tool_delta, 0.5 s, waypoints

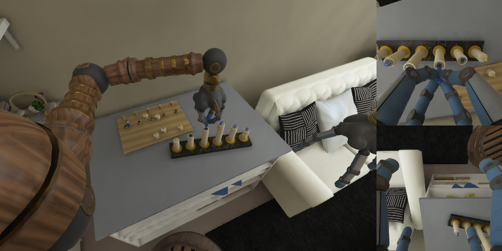R 519 528 303, 1 100 1, -93 1 38, 195, tips 0 -110 179, 109 0 179, 0 109 179, -109 0 179. L 84 576 516, 0 100 0, -57 0 -82, 8, tips 0 13 178, 14 0 179, 0 -14 179, -13 0 178. Base. Head 22 50. Camera 806, 0 77 64, 100 0 0

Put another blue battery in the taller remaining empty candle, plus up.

R500500500r500500500 L500501512500500500492t500489493i482500489m500518489r517500489 B500500500
